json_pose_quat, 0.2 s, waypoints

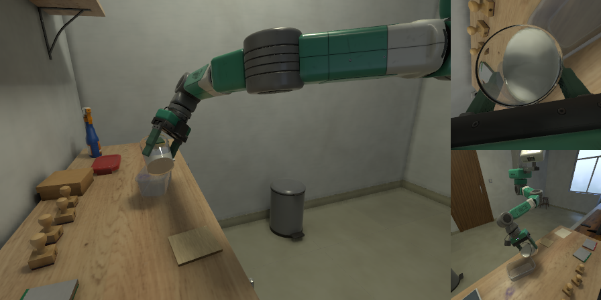R 543 -378 126, 54 31 -78, -58 -54 -61, 75. Base. Camera 563 281 334, -30 -91 -29, -95 32 -3
{"arm": {"position": [0.543, -0.378, 0.126], "rotation": [0.267, -0.857, 0.397, -0.191], "gripper": 0.075}, "base": [0.000, 0.000, 0.000]}

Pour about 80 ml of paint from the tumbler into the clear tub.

{"arm": {"position": [0.543, -0.379, 0.126], "rotation": [0.314, -0.841, 0.411, -0.160], "gripper": 0.065}}
